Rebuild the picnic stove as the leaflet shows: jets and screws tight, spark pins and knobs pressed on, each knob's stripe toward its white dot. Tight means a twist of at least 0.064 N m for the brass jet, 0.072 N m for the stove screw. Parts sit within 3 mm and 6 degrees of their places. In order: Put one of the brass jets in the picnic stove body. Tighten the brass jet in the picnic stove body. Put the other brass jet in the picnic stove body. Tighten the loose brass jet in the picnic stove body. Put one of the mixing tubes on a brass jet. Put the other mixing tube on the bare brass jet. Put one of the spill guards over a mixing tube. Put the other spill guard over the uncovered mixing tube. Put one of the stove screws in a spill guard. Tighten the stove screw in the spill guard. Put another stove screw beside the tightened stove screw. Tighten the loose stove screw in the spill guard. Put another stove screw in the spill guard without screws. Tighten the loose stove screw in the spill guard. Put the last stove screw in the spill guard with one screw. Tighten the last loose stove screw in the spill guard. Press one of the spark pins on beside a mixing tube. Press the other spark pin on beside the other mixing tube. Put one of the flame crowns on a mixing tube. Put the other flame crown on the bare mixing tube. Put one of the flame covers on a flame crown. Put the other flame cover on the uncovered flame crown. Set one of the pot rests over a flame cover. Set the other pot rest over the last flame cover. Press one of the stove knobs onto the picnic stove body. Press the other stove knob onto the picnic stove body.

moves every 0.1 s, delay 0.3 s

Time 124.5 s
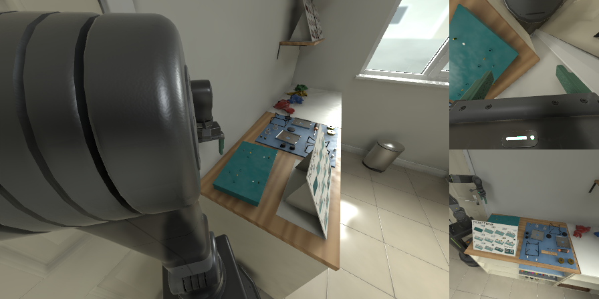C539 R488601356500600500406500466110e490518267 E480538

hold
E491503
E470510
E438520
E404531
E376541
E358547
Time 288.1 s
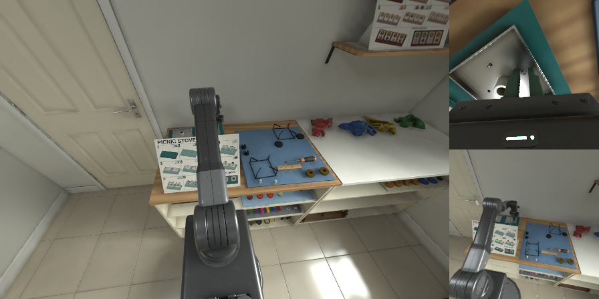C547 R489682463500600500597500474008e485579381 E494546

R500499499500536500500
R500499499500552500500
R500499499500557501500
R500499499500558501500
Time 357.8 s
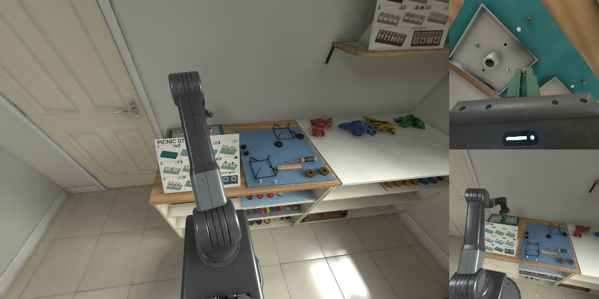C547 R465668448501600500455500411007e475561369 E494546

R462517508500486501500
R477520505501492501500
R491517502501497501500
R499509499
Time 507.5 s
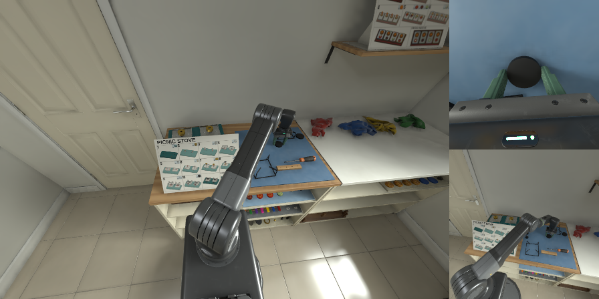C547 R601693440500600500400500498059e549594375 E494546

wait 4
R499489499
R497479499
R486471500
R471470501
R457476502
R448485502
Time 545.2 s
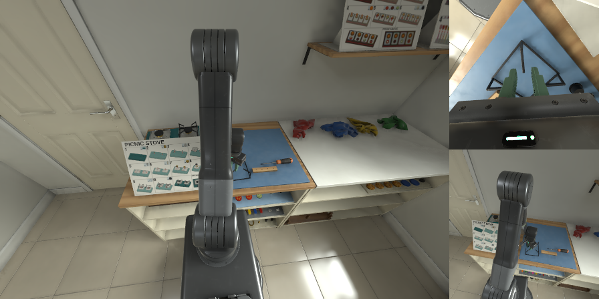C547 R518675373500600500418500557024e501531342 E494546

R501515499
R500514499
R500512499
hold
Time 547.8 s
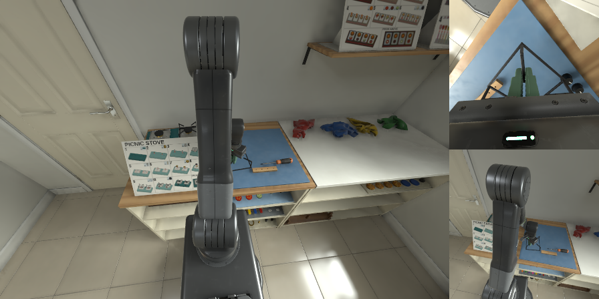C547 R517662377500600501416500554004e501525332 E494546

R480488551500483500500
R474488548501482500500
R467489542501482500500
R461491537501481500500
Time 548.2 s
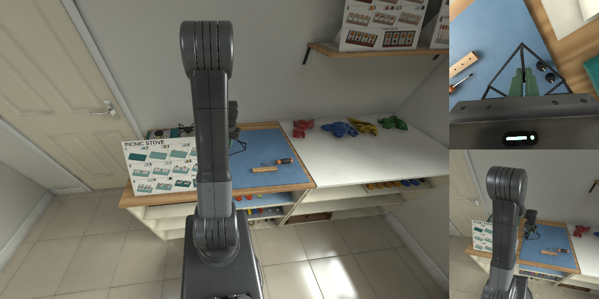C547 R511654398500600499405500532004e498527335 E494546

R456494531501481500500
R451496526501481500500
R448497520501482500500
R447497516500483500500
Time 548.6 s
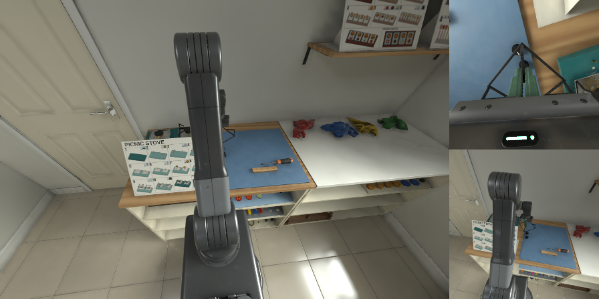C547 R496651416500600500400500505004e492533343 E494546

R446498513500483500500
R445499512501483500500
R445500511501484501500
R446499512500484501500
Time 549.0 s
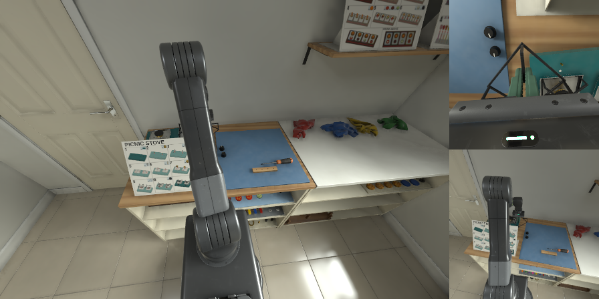C547 R474650424501600500402501478004e481538348 E494546

R446499512500484501500
R446499511500483500500
R446499511501483500500
R446499511501484501500
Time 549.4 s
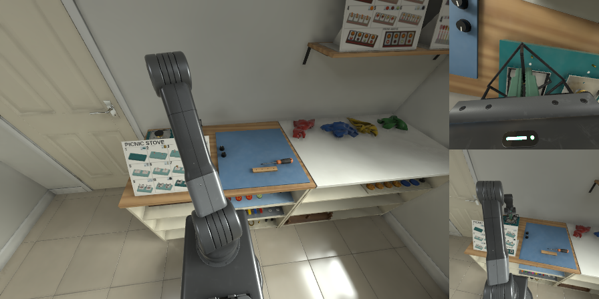C547 R450650430501600499411500455004e470544351 E494546

R446499512500484501500
R447500512500484501500
R448505511501484500500
R452512510501485501500
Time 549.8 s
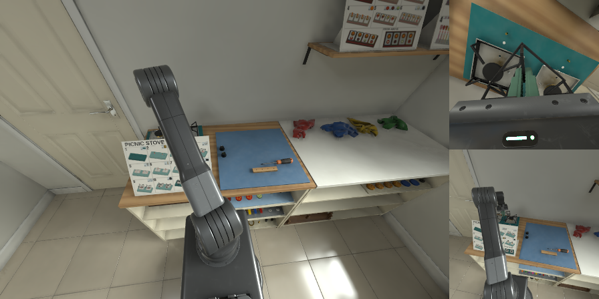C547 R429650434501600500423501437004e458553355 E494546

R465526507500489501500
R481537505500494501500
R493535502501497501500
R499523500
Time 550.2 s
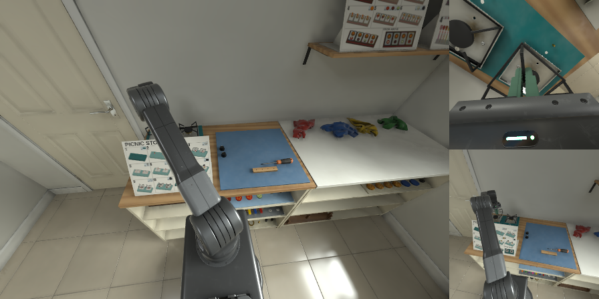C547 R405654439501600500441500419004e445568359 E494546

R502510499
hold
hold
hold
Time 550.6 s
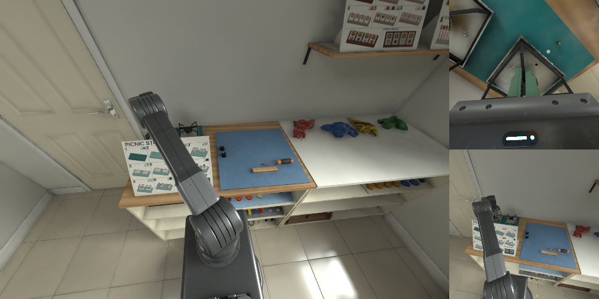C547 R401667440501600500445500417004e441578362 E494546

hold
hold
R502498499
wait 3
R501499499
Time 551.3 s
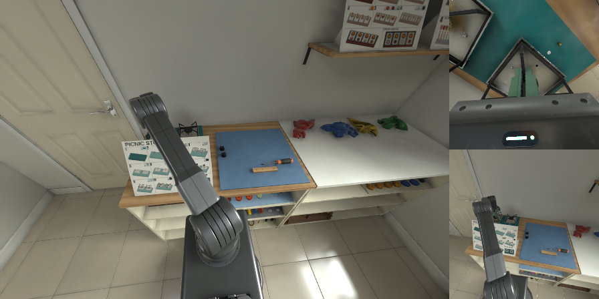C547 R402668440501600500445500417004e441578362 E494546

R502501499
R502503498
R502504499
R501503499
R501503500
R500503499
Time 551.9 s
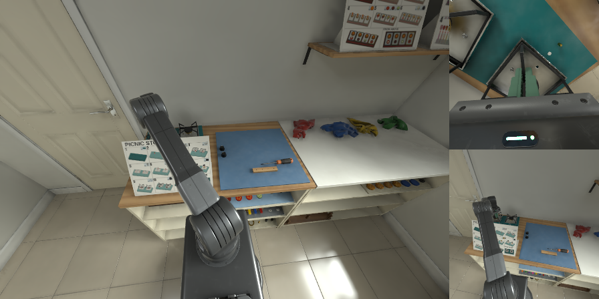C547 R402669440501600500445500417004e441578362 E494546

R501503499
R501503499
R501503499
R501502499
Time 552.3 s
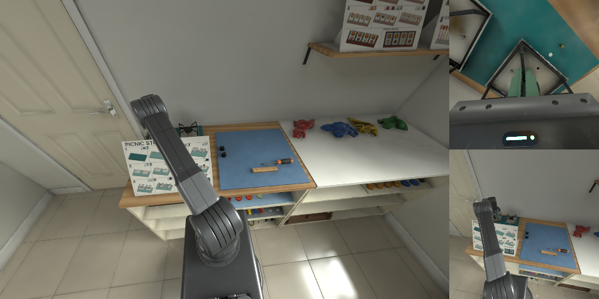C547 R402671440501600500445500417004e441579362 E494546

hold
hold
hold
R501499499500500500514
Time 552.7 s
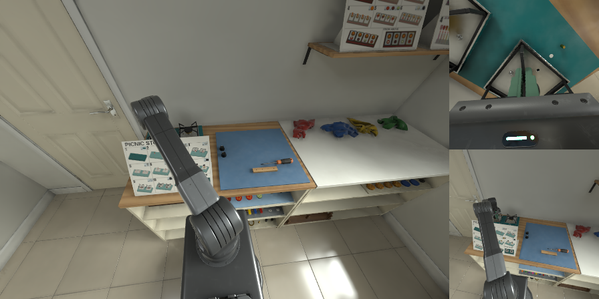C547 R402673440500600500445500417004e441580363 E494546

R501499499500500500511
hold
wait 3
R501495499
R501487500
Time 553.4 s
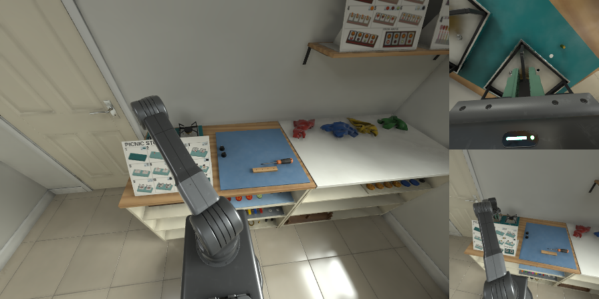C547 R402673440500600500445500417015e441580363 E494546

R503478499
R508473498
R521477496500499500531
R539487494
R552495493500499500500
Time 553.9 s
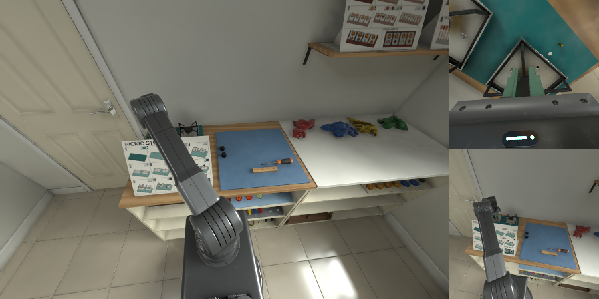C547 R402668440500600500445500417015e441578362 E494546

R557499493500499500500
R557501492500499500500
R556501491500498500500
R556501491
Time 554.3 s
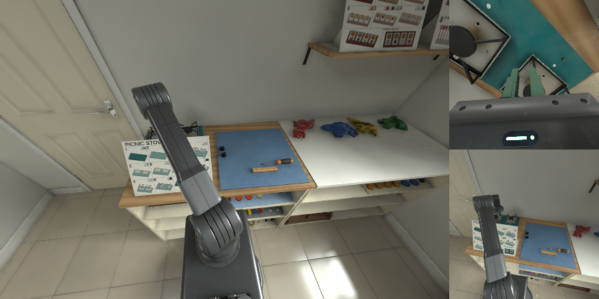C547 R414662439500600500445500416017e450566360 E494546

R556501492
R556501492500499500500
R556501492500498500500
R557501492499498499500
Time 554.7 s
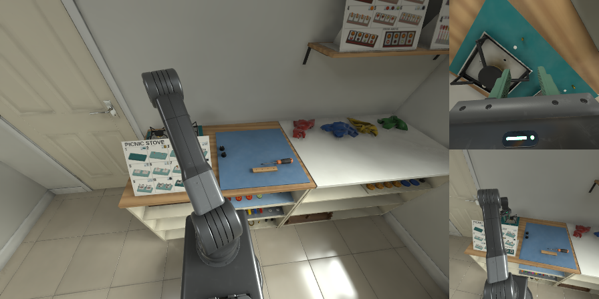C547 R437663436500600501448500415046e462555359 E494546

R557501492
R556501492500499500500
R556500492500498500500
R555504492
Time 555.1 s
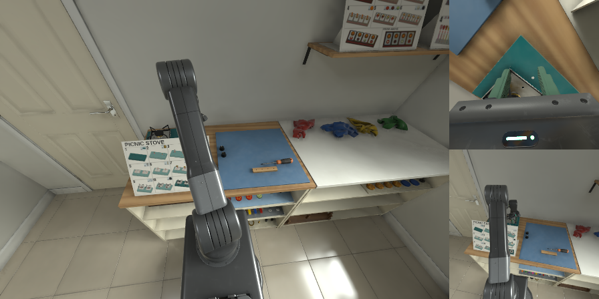C547 R464664433500600500449500414046e473549359 E494546

R553511493500499499500
R543522494
R527535495
R513538497
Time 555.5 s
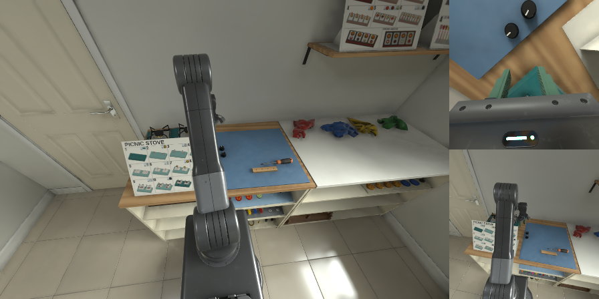C547 R488665430500600500451499413046e485546359 E494546

R505529499501499500500
R501516499
R500507498
hold
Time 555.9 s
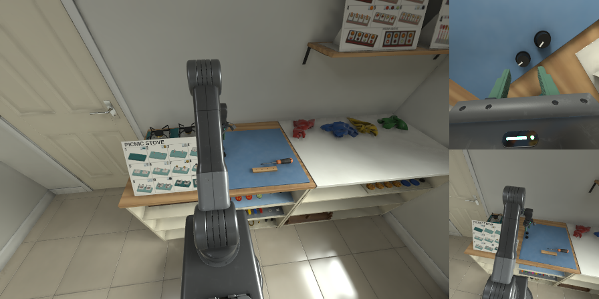C547 R501678428500600499452499412046e491552365 E494546

hold
hold
hold
hold
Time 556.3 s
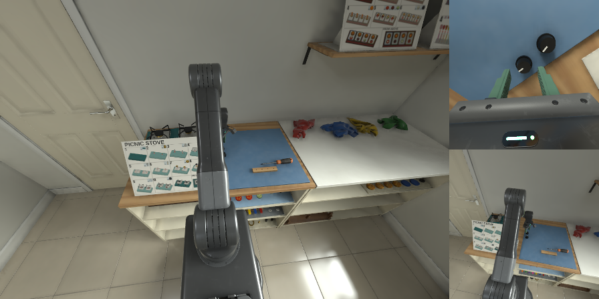C547 R501683428500600500452500412046e491554367 E494546

R498499500
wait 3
R501505499
R501511498
R501515499
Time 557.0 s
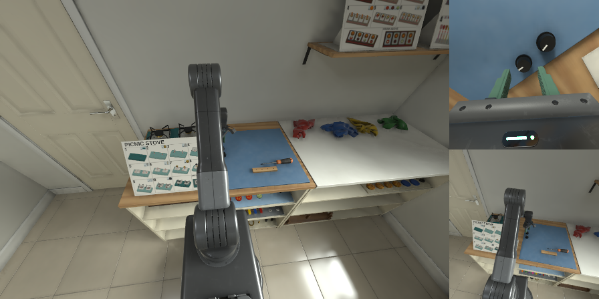C547 R501683428500600500452500412046e491554367 E494546

R501515499500501499500
R500513499
R500510499500500500500
R500506499
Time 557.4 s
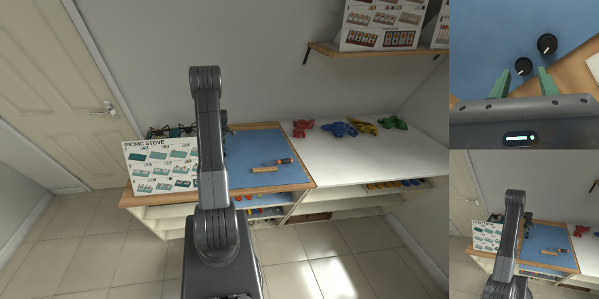C547 R501687428500600500452500412046e491557369 E494546

hold
hold
R500499499500500500460
R500499499500500500460
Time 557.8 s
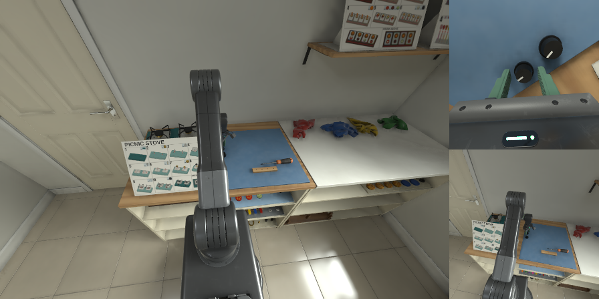C547 R501692428500600500452500412046e491560371 E494546

R500499499500500500460
hold
R500499500500500500472
hold
hold
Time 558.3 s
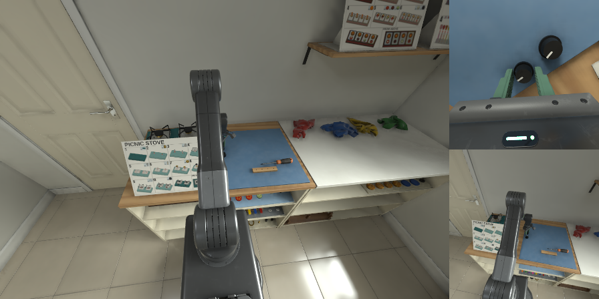C547 R501692428500600500452500412028e491560371 E494546

hold
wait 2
R500490499
R497481499
R484475500500499500500
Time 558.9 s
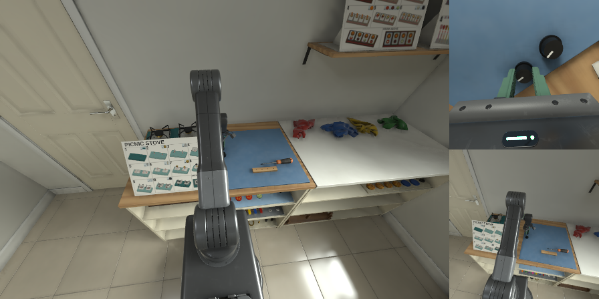C547 R501691428500600500452500412028e491560371 E494546

R468475501500498500500
R457477502500498500500
R451480502500498500500
R449481503500497500500
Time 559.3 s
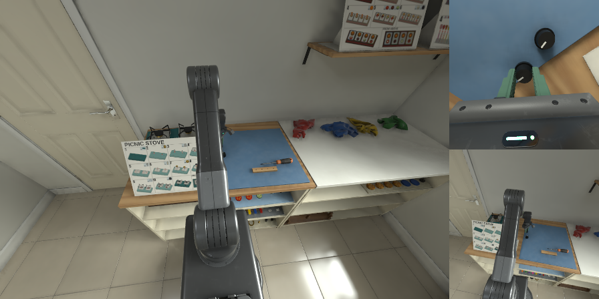C547 R498685428500600500452500412028e489556368 E494546

R449481503500497501500
R450481503500497501500
R450481502
R450482502500498500500
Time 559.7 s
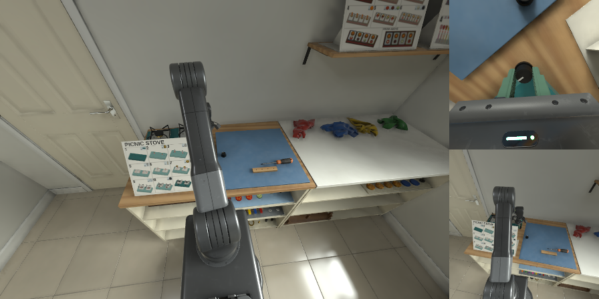C547 R476675430501600500456500410028e479552363 E494546

R451486503500497500500
R457501502501497501500
R466516502501498501500
R481522501
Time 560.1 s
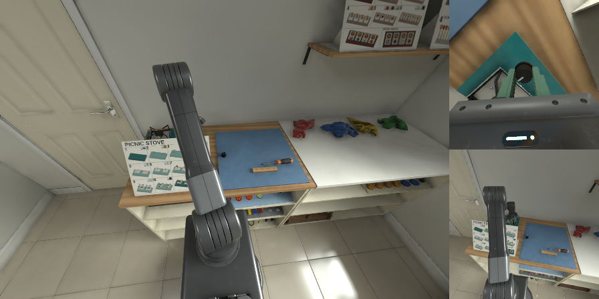C547 R454668431501600500459500409028e469552359 E494546

R493518500
R500509499
hold
R501500499
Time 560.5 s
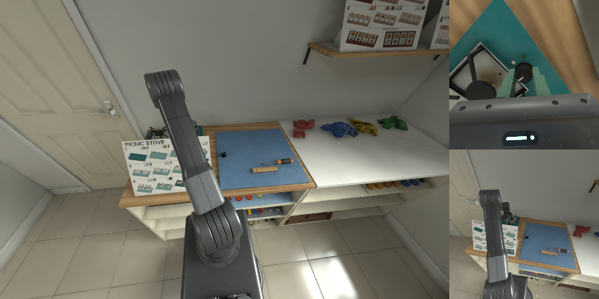C547 R442673432501600500462500408028e461557360 E494546

hold
hold
hold
R502498499
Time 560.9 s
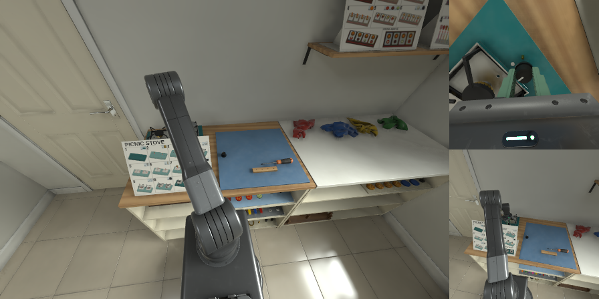C547 R442676432500600501462501408028e460559361 E494546

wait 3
R502500499
R504501498
R505501498
R506501498
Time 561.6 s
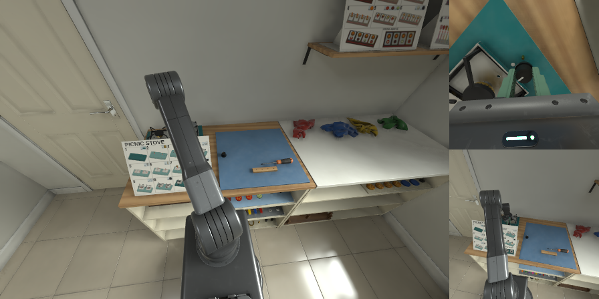C547 R442676432500600501462501408028e460559361 E494546

R506501497499500500500
R506501497
R505501497
R505501497
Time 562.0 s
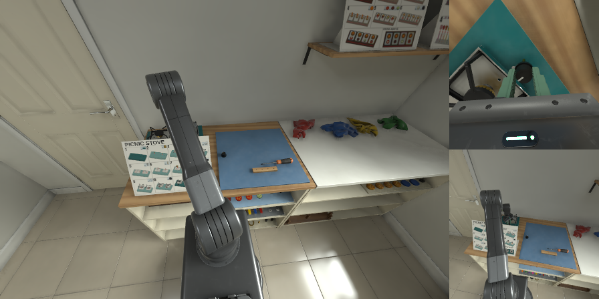C547 R444676431500600501462501408028e461558361 E494546

R505502498
R504502498
R502503498
R501504499
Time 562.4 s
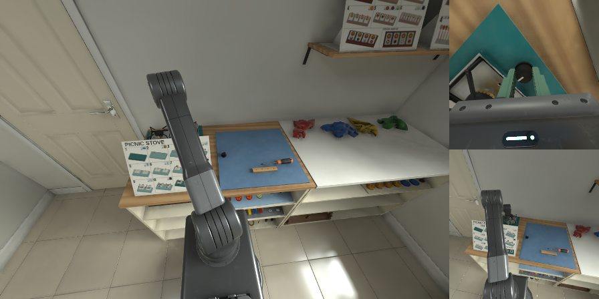C547 R446677430500600500462500408028e462558362 E494546

R501505499
R501504499
R501504499
R501504499
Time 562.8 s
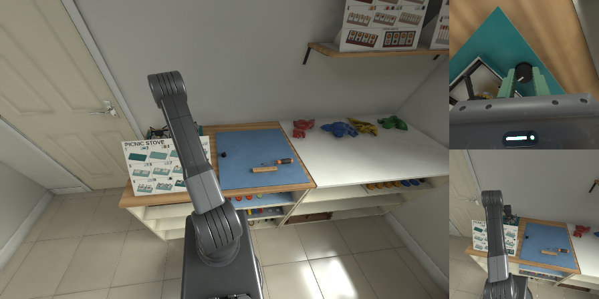C547 R447679430500600500462500408028e462559362 E494546

R500504499
R501504499
R501504499
R501504500
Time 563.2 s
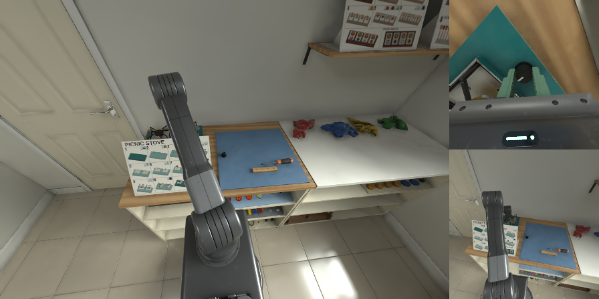C547 R447681430500600500462500408028e462560363 E494546

R501499500
hold
hold
hold
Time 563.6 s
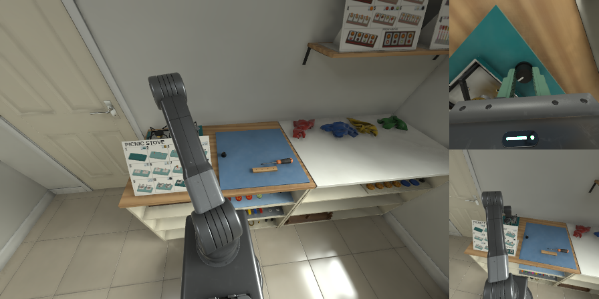C547 R446682430500600500461500408028e461561364 E494546

hold
hold
hold
R501498500
hold
hold
hold
R501498500500500500514
R501498500500500500512
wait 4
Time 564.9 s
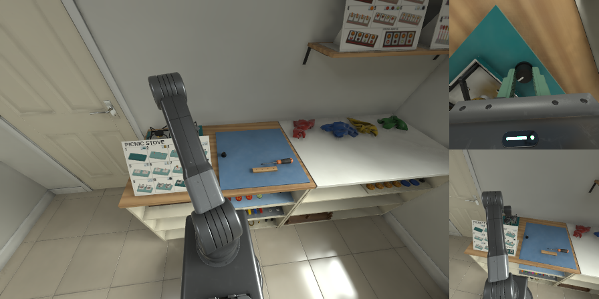C547 R447681430500600499461500408028e462560363 E494546

R500495499
R500489499
R501478499
R502467499
R512465499501496501506
